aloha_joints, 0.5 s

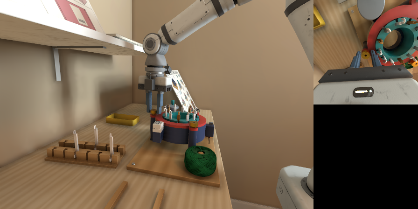R joints 7 23 97 0 60 -90, 584 -62 908, 0 0 -100, -99 12 0, 31. Torso joints 359. Base. Camera 362 482 1060, 36 -91 -22, -93 -37 3
[0.120, 0.396, 1.699, 0.004, 1.048, -1.573, 0.28, 0.359, 0.000, 0.000, 0.000]

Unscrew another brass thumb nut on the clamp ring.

[0.118, 0.397, 1.697, 0.002, 1.053, -0.355, 0.28, 0.359, 0.000, 0.000, 0.000]
